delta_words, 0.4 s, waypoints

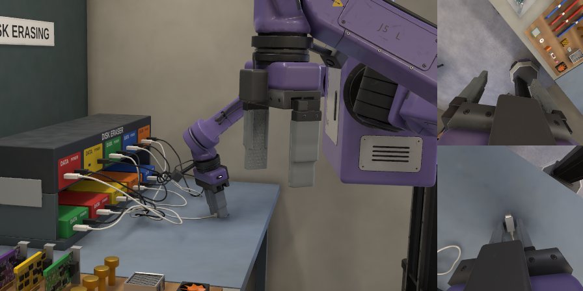R 10 414 1503, 24 96 15, 51 0 -86, 28. L 72 131 675, 0 100 0, -42 0 91, 94. Base. Camera 1292, 0 16 99, 100 -2 0

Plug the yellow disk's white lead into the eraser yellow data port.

R down 2 tipaway 0 close 28 L down 1 near 1 cw 1 B500500500
